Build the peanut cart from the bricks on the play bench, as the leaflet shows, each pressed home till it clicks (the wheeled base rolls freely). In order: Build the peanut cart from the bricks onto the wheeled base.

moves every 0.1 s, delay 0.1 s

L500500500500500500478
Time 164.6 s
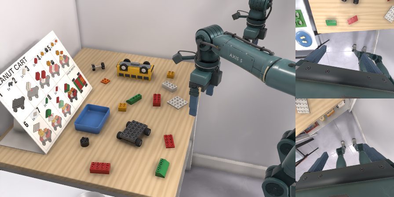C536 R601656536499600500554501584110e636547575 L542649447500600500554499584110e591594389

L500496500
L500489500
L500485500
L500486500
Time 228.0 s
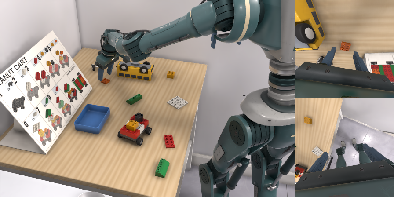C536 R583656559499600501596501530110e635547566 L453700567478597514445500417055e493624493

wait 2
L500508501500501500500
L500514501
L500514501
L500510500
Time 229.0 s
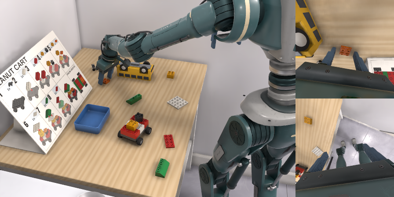C536 R583656559499600501596501530110e635547566 L453706567479597515444500417055e495626496

hold
hold
hold
hold
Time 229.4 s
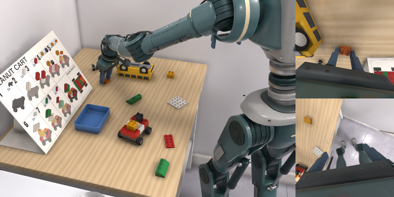C536 R583656559499600501596501530110e635547566 L453706567479597515444500417031e495626496

hold
hold
hold
L501488500
L501475499500499500500
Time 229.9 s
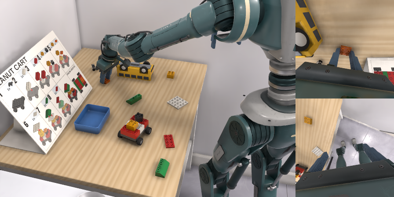C536 R583656559499600501596501530110e635547566 L453706567479597515444500417031e495626496

L505469488500494499500
L510472477500488499500
L513480470499484499500
L515486467499481499500
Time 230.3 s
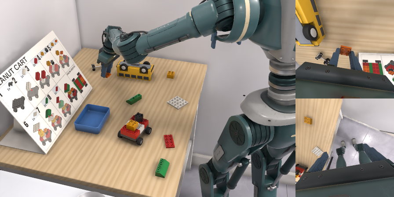C536 R583656559499600500596501530110e635547566 L456694561477597512454501411031e489621486

L516491466499480499500
L515492466500481499500
L515493466500481499500
L516493466500481499500
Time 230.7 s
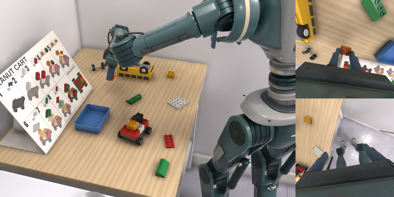C536 R583656559499600500596501530110e635547566 L463689547476597506481501402031e485617473

L516493467499481499500
L516493466499481499500
L516493466500481499500
L516492466500481499500
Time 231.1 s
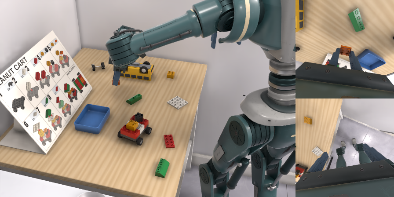C536 R583656559499600500596501530110e635547566 L469686532476597498509500400031e483610463

L516492467500481499500
L516492467500481499500
L516493467500482499500
L516493466500481499500
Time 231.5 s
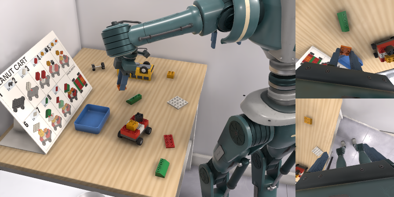C536 R583656559499600500596501530110e635547566 L476683518478597492536501407031e481599455

L517492466500481499500
L516492467500481499500
L516493467500481499500
L516493467500481500500
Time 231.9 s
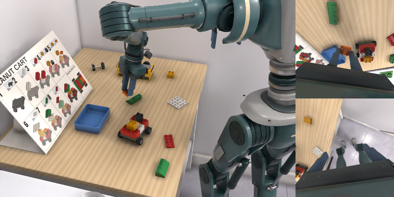C536 R583656559499600500596501530110e635547566 L483679503482598487560500420031e480584451

L517493466500481500500
L517494467500482499500
L516498468500482499500
L514503471500484499500
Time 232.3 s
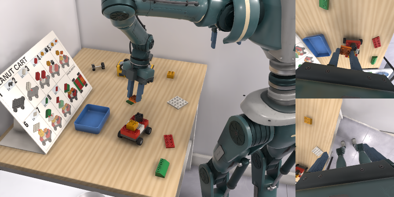C536 R583656559499600501596501530110e635547566 L490677489487598483580500440031e482569450

L509512482500490500500
L504520492500495500500
L501520498
L500515500
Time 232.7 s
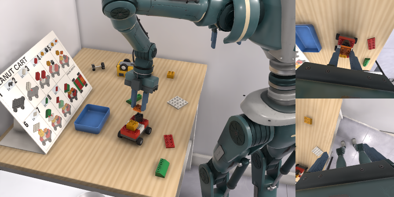C536 R583656559499600501596501530110e635547566 L494682482490598481587500451031e482568450

L500508500
hold
hold
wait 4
L500502498
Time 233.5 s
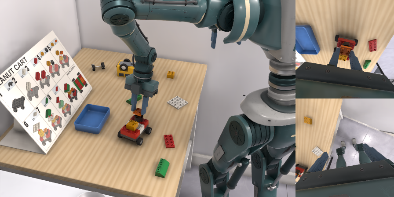C536 R583656559499600501596501530110e635547566 L494685482489598481587500451031e482572450

L500505497
hold
hold
hold
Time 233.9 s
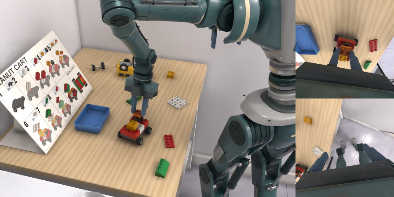C536 R583656559499600501596501530110e635547566 L494687482489598481587500451031e481573450

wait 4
L500501499501499500500
L501502499
L500502499
L500502500
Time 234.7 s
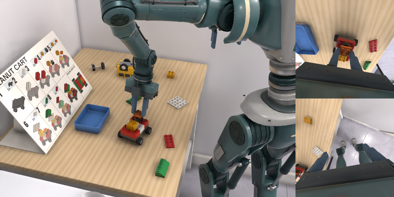C536 R583656559499600501596501530110e635547566 L494687481490598482588500452031e481573450

L500502500
L500502500
L500504500
L500507500
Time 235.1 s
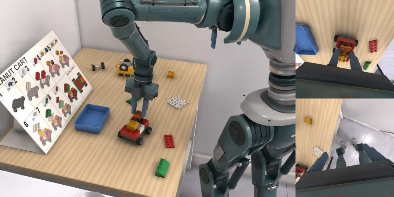C536 R583656559499600501596501530110e635547566 L494688481490598482587500452031e481574450

L500508500
L500509499
L500510500499500500500
L500511499498500500500
